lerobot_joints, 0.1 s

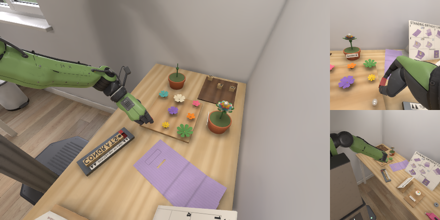R joints -25 49 74 -59 147, 233 -653 82, 34 -26 -90, -52 -85 5, 12, tips 15 28 124, 15 65 125, 7 45 65, -10 42 58. Torso joints 897. Base. Camera -99 -880 565, 61 29 -74, 42 -91 -1
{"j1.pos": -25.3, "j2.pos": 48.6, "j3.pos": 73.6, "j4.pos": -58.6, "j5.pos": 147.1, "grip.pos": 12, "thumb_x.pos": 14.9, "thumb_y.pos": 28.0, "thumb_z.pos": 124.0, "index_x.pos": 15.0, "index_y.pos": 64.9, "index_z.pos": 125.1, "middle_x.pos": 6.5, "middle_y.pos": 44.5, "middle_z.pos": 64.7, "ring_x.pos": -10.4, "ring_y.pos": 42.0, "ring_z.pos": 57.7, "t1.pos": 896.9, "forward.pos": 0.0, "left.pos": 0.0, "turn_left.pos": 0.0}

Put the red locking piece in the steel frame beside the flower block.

{"j1.pos": -30.9, "j2.pos": 49.9, "j3.pos": 76.6, "j4.pos": -54.7, "j5.pos": 148.8, "grip.pos": 0, "thumb_x.pos": 15.9, "thumb_y.pos": 34.6, "thumb_z.pos": 122.9, "index_x.pos": 16.1, "index_y.pos": 58.9, "index_z.pos": 123.7, "middle_x.pos": 6.5, "middle_y.pos": 44.6, "middle_z.pos": 64.8, "ring_x.pos": -10.4, "ring_y.pos": 41.2, "ring_z.pos": 58.2, "t1.pos": 896.9, "forward.pos": -0.1, "left.pos": 0.0, "turn_left.pos": 0.0}
